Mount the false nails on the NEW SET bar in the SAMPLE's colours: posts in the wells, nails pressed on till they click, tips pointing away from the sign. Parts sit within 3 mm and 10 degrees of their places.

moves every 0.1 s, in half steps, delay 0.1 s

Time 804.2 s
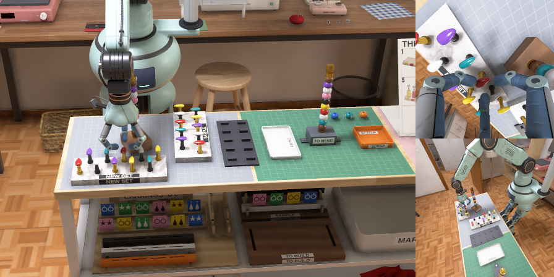C532 R444720591500600500584500555034t500476632i522513632m478513633e440602657

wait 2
R500504500500502500500
R500510500
R498512500
R498510500
R500506500
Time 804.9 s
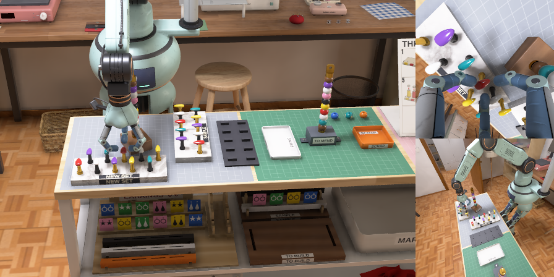C532 R443722591500600500584500554034t500476632i522513632m478513633e439603656

hold
hold
R500502500
hold
R500500500
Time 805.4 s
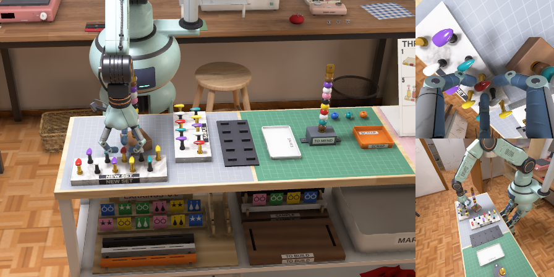C532 R443723590500600500584500554034t500476632i522513632m478513633e439604656

Rt500505500i496498500m504497500
hold
Ri496498500m504497500
Rt500503500i496497500m505498500
Ri496497500m505498500
Rt500503500i496497500m505498500
